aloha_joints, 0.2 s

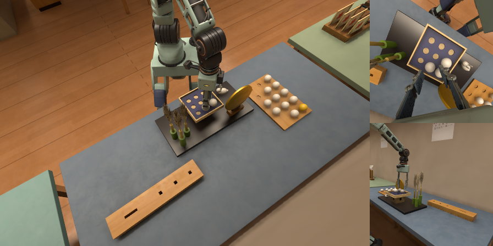R joints 5 6 35 121 -4 55 -46, 353 175 150, -1 0 -100, -98 20 1, 48. Torso joints 276. Base. Camera 793 139 772, -47 -8 -88, -2 100 -8
[0.089, 0.103, 0.617, 2.109, -0.070, 0.956, -0.798, 0.35, 0.276, 0.000, 0.000, 0.000]

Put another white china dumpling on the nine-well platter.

[0.037, 0.093, 0.649, 2.019, -0.061, 1.057, -0.724, 0.37, 0.276, 0.000, 0.000, 0.000]
